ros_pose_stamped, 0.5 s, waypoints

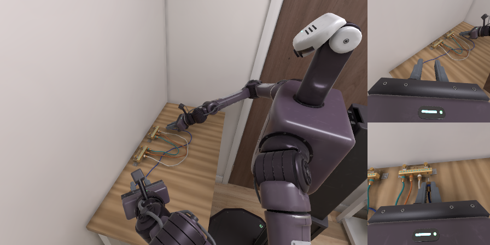R 615 -116 51, 80 20 -57, 24 -97 0, 10. L 416 351 236, 71 -50 -50, -57 -82 0, 28. Base. Camera 153 578 730, 37 -70 -61, -87 -49 3
right_pose: {position: {x: 0.6145, y: -0.1155, z: 0.0513}, orientation: {x: -0.878, y: -0.107, z: -0.463, w: 0.056}}
right_gripper: {position: 0.0096}
left_pose: {position: {x: 0.4163, y: 0.3514, z: 0.2364}, orientation: {x: 0.827, y: -0.259, z: 0.476, w: 0.152}}
left_gripper: {position: 0.0277}
base: {forward: 0.0000, left: 0.0000, turn_left: 0.000}

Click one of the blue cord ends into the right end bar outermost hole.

right_pose: {position: {x: 0.6382, y: -0.1085, z: 0.0343}, orientation: {x: -0.878, y: -0.110, z: -0.463, w: 0.058}}
right_gripper: {position: 0.0000}
left_pose: {position: {x: 0.4162, y: 0.3513, z: 0.2364}, orientation: {x: 0.826, y: -0.259, z: 0.476, w: 0.152}}
